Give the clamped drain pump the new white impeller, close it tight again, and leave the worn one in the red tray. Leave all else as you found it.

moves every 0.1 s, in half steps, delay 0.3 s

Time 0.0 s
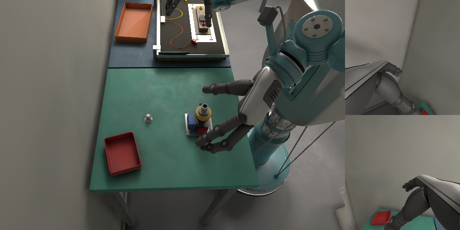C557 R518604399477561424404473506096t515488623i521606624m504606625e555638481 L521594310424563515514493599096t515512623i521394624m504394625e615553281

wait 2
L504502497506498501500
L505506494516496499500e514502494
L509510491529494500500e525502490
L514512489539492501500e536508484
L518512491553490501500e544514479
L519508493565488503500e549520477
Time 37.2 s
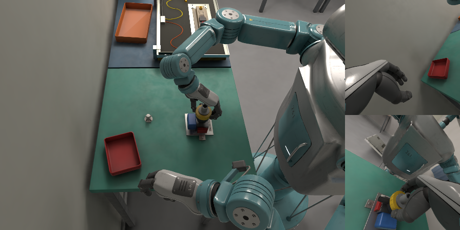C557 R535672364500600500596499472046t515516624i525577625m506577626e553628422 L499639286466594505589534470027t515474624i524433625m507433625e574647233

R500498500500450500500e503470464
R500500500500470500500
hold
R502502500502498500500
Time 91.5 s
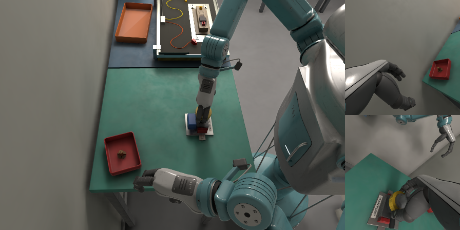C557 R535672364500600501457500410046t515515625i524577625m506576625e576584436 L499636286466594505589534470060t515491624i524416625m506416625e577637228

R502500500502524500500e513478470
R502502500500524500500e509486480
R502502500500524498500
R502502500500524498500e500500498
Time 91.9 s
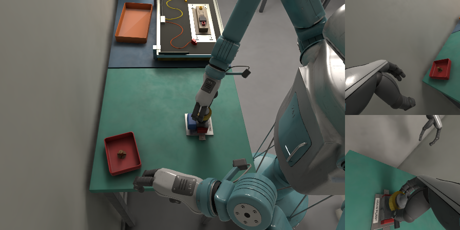C557 R535672364500600500441500419046t515515625i524577625m506576625e580577428 L499636285466594505589534470060t515491624i524416625m506416625e577637228

R500502500500528500500
R502502500500550500500
R500502500498580500500e461544526
R500502498500602502500e446552501
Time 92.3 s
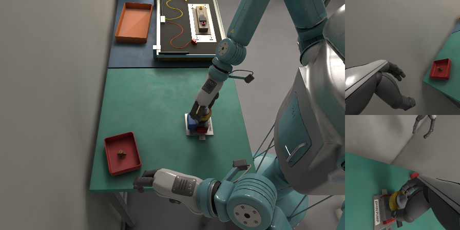C557 R535672364500600501428501430046t515516625i524577625m506576625e581575425 L499637285466594505589534470060t515491624i524416625m506416625e577637228

R500502500500610502500e447542463
R500502498500614500500e446544442
R500502498500614500500e445554439
R500502500500614500500
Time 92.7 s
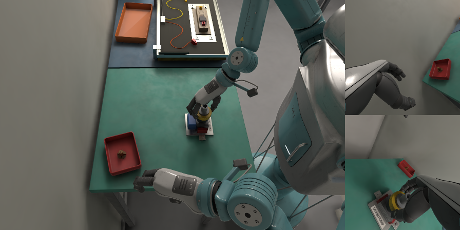C557 R535672364500600500401500486046t515515625i524577625m506576625e572584425 L499636286466594504589534470060t515491624i524416625m506416625e577637228

R500502500500614498500
R500502498500614498500
R499502498500614500500e470556445
R500502498502602500500e459584474
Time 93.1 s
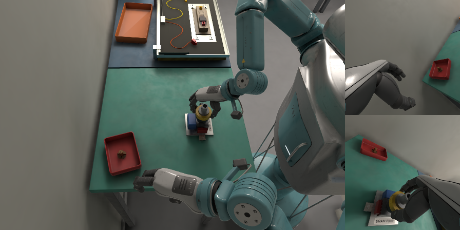C557 R535672364500600499422500563046t515515624i524576625m506576625e564592411 L499636286466594504589534470060t515491624i524416625m506416625e577637228

R500502498500582498500e463588493
R500502498500554498500e478560499
R498502500500526498500
Rt508544485
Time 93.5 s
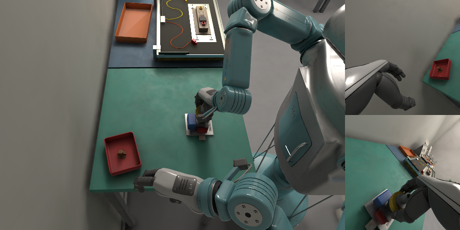C557 R535672364499600500488500599046t514515624i524576625m506576625e557606404 L499636286466594504589534470060t515491624i524416625m506416625e577637228

hold
R498500500500500500500
hold
hold
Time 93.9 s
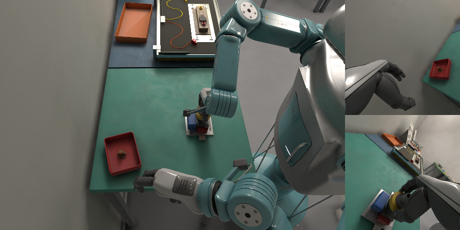C557 R535672364499600500505500600046t514515624i524576625m506576625e556609404 L499636286466594505589534470060t515491624i524416625m506416625e577637228

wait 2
Rt504526495i498488498m500487497
Rt500502500i500499500m500499500
Rt500499500i500501500m500501500
Rt500499500i500501500m500501500
Rt501499500i500501500m500501500
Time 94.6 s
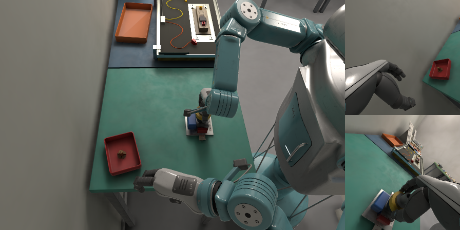C557 R535672364499600500505500600047t514515625i524577625m506576626e556609404 L499636286466594505589534470060t515491624i524416625m506416625e577637228

Rt501498500i500502500m500502500
Rt502493499i500508499m500507499
Rt501493500i500509500m500510499
Rt501496500i500505500m500505500
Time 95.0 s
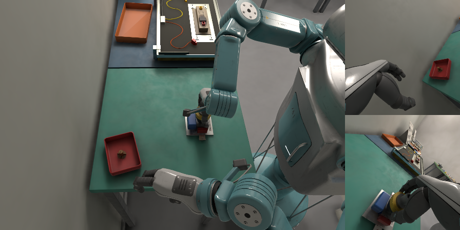C557 R534672364499600500505500600052t514512625i524579626m506579626e556609404 L499636285466594505589534470060t515491624i524416625m506416625e577637228

Rt501500500i500500501
R502500500500488498500t500502500i500498500m500498500e503490503
R500500500500462498500i500499500e516458500
R500500500500434500500e522442510
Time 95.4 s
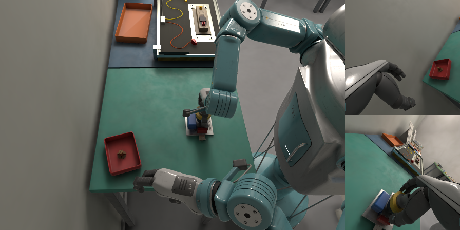C557 R534672364499600500505500600066t515506624i524587625m506587625e556609404 L499636285466594505589534470060t515491624i524416625m506416625e577637228

R502500500500408500500
R502500500500394500500
R500502500499390498500
R498500500499388498500
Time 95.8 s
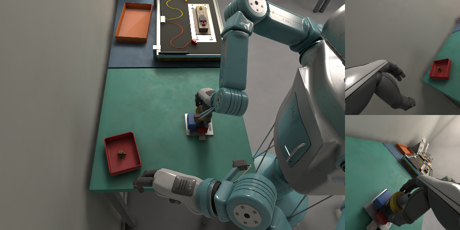C557 R535672364500600500470500596063t515508624i524585626m506586625e558602404 L499636285466594505589534470060t515491624i524416625m506416625e577637228

R500498500500388500500
R500498500500390500500e521506600
R500500500500390500500
R500500502500390500500
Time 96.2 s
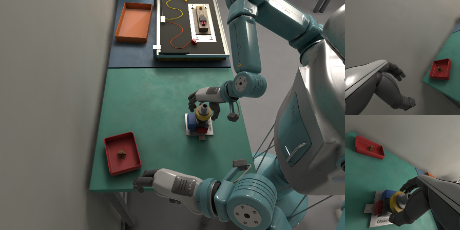C557 R535672364501600500410501543063t515508624i524585626m506586625e560599419 L499636285466594505589534470060t515491624i524416625m506416625e577637228

R500502502498394500500e532530590
R500500502498400500500
R498500501500410500500
R498500500500420498500
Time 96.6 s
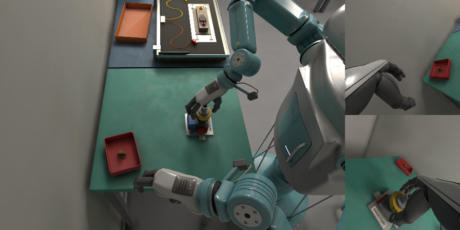C557 R535672364500600500410500455063t515508624i524585626m506586625e567604445 L499636286466594505589534470060t515491624i524416625m506416625e577637228

R496500499498422500500
R498500500498422500500e486572515
R498500500500420500500e475596502
R500502500502412500500e468596480
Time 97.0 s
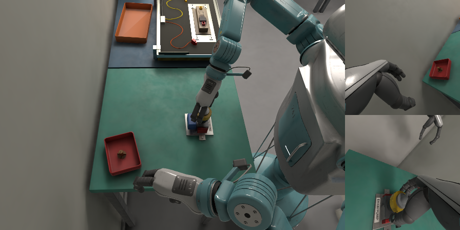C557 R535672364500600501447501415063t515508624i524585626m506586625e570608451 L499636285466594505589534470060t515491624i524416625m506416625e577637228

R500502500500398500500
R500502500500390500500
R500500500500388502500
R500500500500386502500e459506406
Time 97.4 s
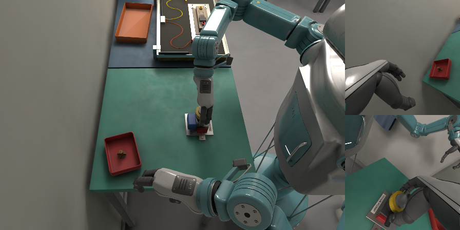C557 R535672364500600501506501400063t515508624i524585626m506586625e565625451 L499636286466594504589534470060t515491624i524416625m506416625e577637228

R500500500500386500500e465488397
R500500498502388500500 L500500500
R500500498503388503500e482470397
R498502500503386505500e492446405
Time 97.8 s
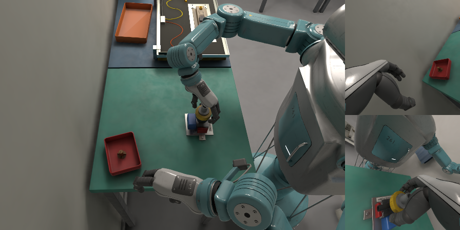C557 R535672364501600499584499445063t515508624i524585626m506586625e555631430 L499637286466594504589534470060t515491624i524416625m506416625e577637228

R496498501501388504500e502432416
R500496502501398502500e508442434
R500498502502416500500e510454451
R500502500502442500500
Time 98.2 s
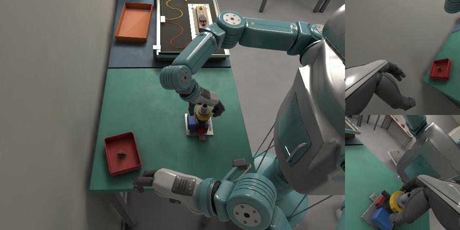C557 R535673364500600499599500515063t515508624i524585626m506586625e552626414 L499637286466594504589534470060t515491624i524416625m506416625e577637228

hold
R500500500
R500500500500500500500
R500500500t500505500i500495500m500495500
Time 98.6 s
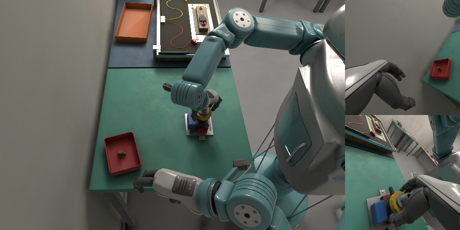C557 R535672364500600500578500563063t515508624i524585626m506586625e554616404 L499637285466594505589534470060t515491624i524416625m506416625e577637228

hold
Rt500505500m500495500
Rt500504500i500495500m500495500
Rt500504500i500495500m501495500
